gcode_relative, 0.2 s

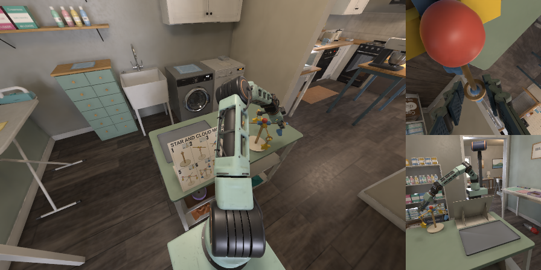R 372 -671 1027, -8 -68 -73, 83 -45 33, 35. Base. Head -27 44. Camera -7 98 1589, 64 -33 -70, -45 -89 0

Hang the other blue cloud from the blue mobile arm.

G91 G1 X0.0 Y0.0 Z0.0 A0.0 B0.0 C0.0 S54.2
